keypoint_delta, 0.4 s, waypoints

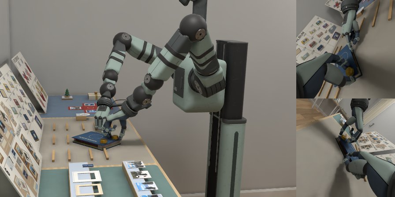R -166 463 1574, -3 98 -18, -13 -18 -97, 0, tips 28 66 79, 25 92 102, 5 34 54, -8 31 49. L -110 435 1453, -7 100 2, 94 7 -33, 31, tips 13 -18 105, 20 -61 105, 5 -61 105, -8 -34 55. Base. Camera 469, 1 19 98, 100 -3 0

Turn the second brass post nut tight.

R501501500501499499500499499t499501500i499501500m500500501r500500500 L499501500492499504512501497t500493500i500507500m500506500r500500500 B500500500
